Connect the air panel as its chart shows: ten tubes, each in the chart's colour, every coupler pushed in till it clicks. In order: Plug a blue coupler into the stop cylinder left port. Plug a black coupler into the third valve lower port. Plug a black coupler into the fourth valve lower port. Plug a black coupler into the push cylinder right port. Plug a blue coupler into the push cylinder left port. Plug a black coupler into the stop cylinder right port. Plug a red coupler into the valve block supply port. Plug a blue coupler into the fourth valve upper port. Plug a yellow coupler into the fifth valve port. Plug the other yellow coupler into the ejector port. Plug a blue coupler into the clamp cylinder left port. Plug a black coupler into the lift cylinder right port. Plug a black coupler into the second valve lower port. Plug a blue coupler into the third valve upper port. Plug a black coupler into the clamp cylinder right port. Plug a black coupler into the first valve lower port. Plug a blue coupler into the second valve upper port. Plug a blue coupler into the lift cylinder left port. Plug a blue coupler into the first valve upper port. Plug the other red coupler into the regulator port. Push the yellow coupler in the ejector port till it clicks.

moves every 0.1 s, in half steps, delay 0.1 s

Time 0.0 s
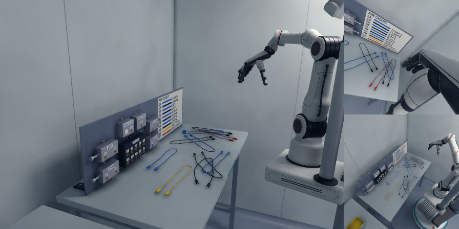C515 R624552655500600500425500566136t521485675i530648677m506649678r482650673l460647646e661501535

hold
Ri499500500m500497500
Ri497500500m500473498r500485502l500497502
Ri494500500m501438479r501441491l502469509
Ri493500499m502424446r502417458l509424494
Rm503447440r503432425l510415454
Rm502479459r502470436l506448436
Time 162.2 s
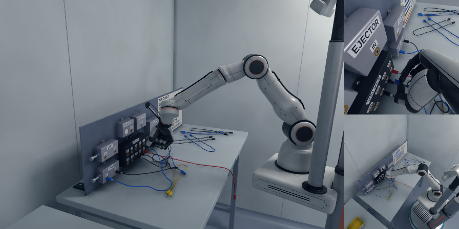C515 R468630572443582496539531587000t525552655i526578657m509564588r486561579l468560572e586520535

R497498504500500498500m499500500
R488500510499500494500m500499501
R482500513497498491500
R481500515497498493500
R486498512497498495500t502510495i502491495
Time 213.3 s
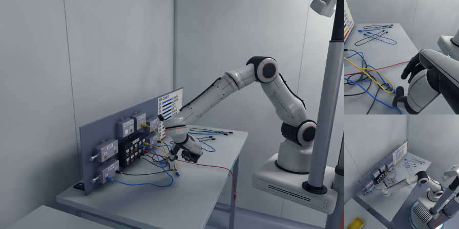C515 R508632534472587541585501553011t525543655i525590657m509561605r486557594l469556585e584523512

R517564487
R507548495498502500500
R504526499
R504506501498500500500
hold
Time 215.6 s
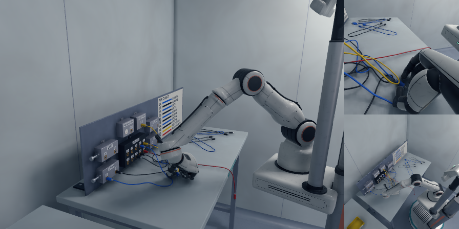C515 R505652541474586543585500552011t525543655i525590657m509561605r486557594l469556585e573533513

R502506500500500500500t500504500i501494500
hold
Rt499503500i500495500
Rt499503500i500495500
Ri500495500
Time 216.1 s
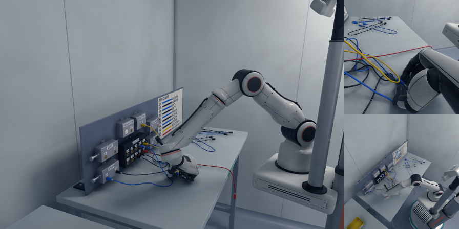C515 R505653541473586543585501552004t525547655i526584657m509561605r486557594l469556585e573534512

Rt499503500i500495500
Rt499500500i500499500
Rt500503498i501496498m500500499r500500498l501500498
Rt500507497i501493496m500500496r500500496l501500496
Rt500509497i501491496m500500495r500500496
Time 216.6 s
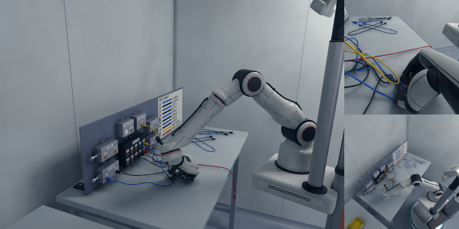C515 R505653541474586543585501552000t525549654i526580656m509561604r486557593l470556584e573534512

Rm500500495r500500496l501501496
Rt501508497m500500495r500500496l501501496
Ri502492496m500500496r500500496
Rm500500496r500501496l500501497
Rm500500496r500501496l500501497
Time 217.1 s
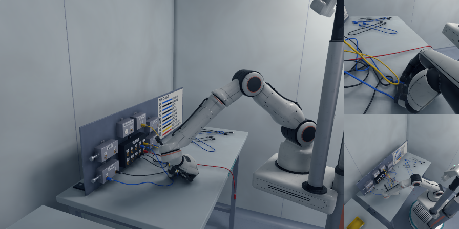C515 R505653541474586543586501552000t525551653i527578656m509561596r486557586l470557577e573534512

Ri501492496m500500496r499501496l500501497
Rm500501496r499501497l500501497
hold
R504498501m500502498r500502498l500501498
R511494496
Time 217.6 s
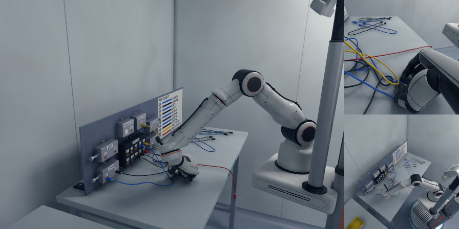C515 R505653541474586543585500552000t525551653i526578656m509563590r486558581l469559573e573534512

R520488491t501507498i501493497m500501499r500502499
R533488485t500504499i500495498r499502499
R544494481t500503499i500496498
R548498478l500500501
R551498476t501504499m500500501
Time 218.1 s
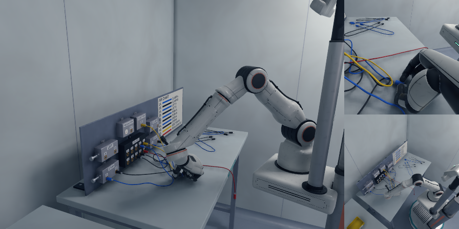C515 R513651537473586543585501552000t524551654i526578657m509564589r485561579l469559572e578529511

R546496478
R540498482
R524506488t501505498i501495498l501500500
R513512496t500503499i500497499
R506508499t500501500i500499500l501500500
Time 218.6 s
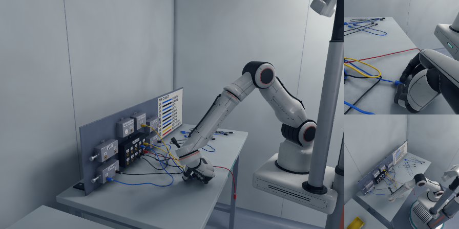C515 R522652532473586543585501552000t525551654i526578656m509564590r485561580l468560573e582526509

Rt500499500i500501500l499500500
Ri500502500l499500500
Rt499498500i500503500
Rt499498500i499503500l501500500
Rt499494501i499507500m500499502r500499502l501500502
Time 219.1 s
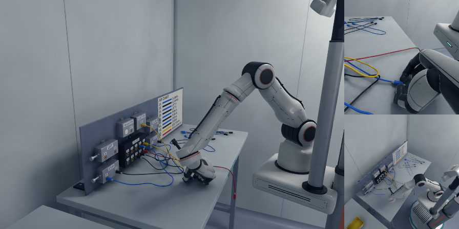C515 R522653532474586543585501552001t525549654i526581657m509564590r485561579l467560572e582526509

Rt499490501i499510500m500499507l501499504
Rt499489501i499510500m500500508r501497508l502497507
Rt499491501i499507500m500500509r500499505l501498504
Rt499494501i499505500m500499508r500498509l502497505
Ri499503501m500499506r500499507l501498504
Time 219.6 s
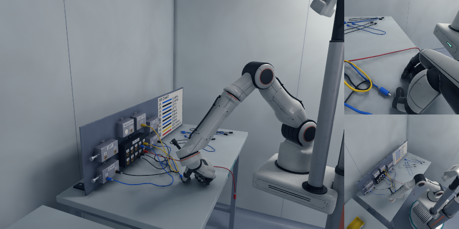C515 R522653532474586543585501552017t525539654i525592656m509563600r486559587l469557579e582526509

Rt500502500r500499506l501499505
Rt500507499i500497499m499500500r500500501l501501502
Rt501511498i501494498m500500496r500500496l501501497
Rt501511497i502491497m500500495
Rt500505499i501495499m500500495r500500496l501501496
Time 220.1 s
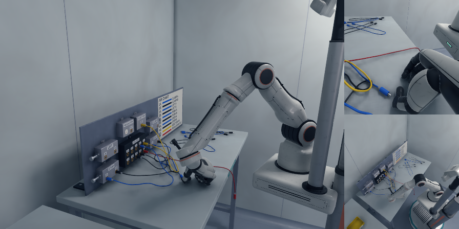C515 R522653532474587543585500552008t525546653i525590655m509562602r486557590l470556581e582526508

Rt500503499i500497499m500500496r500500496l501501497
Rt499493503i499504503m500499505r500500503l500498504
Rm500500508r500498504l500499506
R502494500
R502486500r500500503
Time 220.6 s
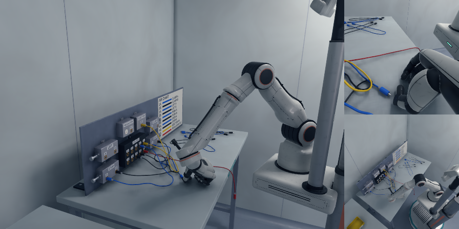C515 R522653532474586543585500552009t525545654i525589656m509561604r486556591l470555584e582526509

R502476500r500501502
R502466500
R502460500
R502462502
R502468502
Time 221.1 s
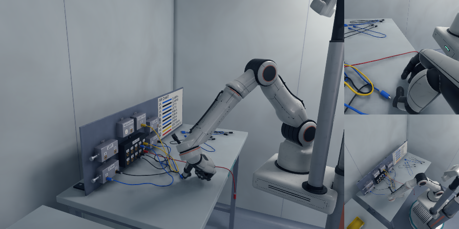C515 R522645532473587542585501552011t524543655i525590657m509562606r486557594l470556585e586522510

R502482502
hold
hold
R502500500
hold
